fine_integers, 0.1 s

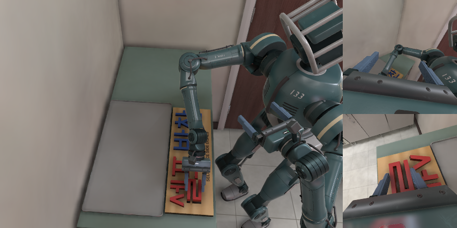R 495 79 853, 32 62 -72, 88 -47 -1, 55. L 347 124 1290, 5 -100 -7, -100 -5 0, 110. Base. Camera 825 531 1946, -28 -59 -76, -91 41 2
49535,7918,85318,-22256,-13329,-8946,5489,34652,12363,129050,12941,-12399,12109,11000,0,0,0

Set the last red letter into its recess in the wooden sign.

49622,8044,84806,-22280,-13312,-8951,4493,34679,12365,129028,12940,-12400,12110,11000,3,5,0
